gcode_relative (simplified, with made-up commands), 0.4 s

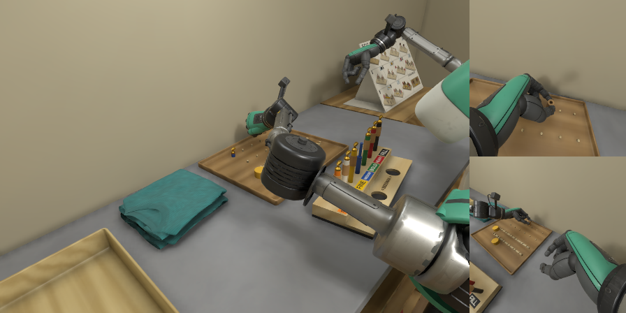R 613 -345 193, -20 54 -82, 94 34 0, 8, tips 15 30 124, 15 64 125, 6 44 74, -10 40 66, -22 39 59. L 782 -74 70, 34 -66 -67, -90 -45 -1, 2, tips 15 -34 124, 16 -58 125, 6 -44 68, -10 -40 60, -20 -39 55. Base. Camera 117 637 489, 67 -57 -48, -68 -73 -7

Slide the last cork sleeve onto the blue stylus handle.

T1 G91 G1 X0.0 Y0.0 Z0.0 A0.0 B0.0 C0.0 S7.9
T2 G91 G1 X-52.4 Y4.0 Z16.5 A0.1 B-0.3 C-15.7 S0.2
T2 M100 (middle) 0.1 -0.1 -3.2
T2 M100 (ring) 0.1 0.0 -1.8
T2 M100 (little) -0.7 -0.1 -2.2
